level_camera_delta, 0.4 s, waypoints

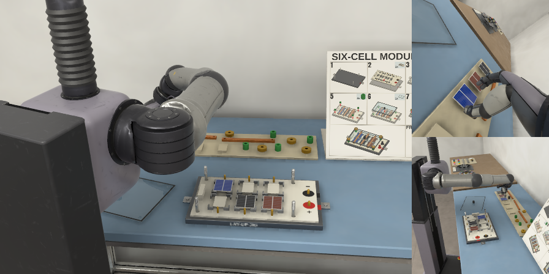R -202 644 1315, -2 100 0, -99 -2 16, 50, tips 13 8 104, 20 70 105, 6 71 105, -8 34 55. Base. Camera 694, -2 45 89, 100 5 0

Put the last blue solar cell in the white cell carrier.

R500529498501500501501t500500500i500500500m500500500r500500499 B500500500
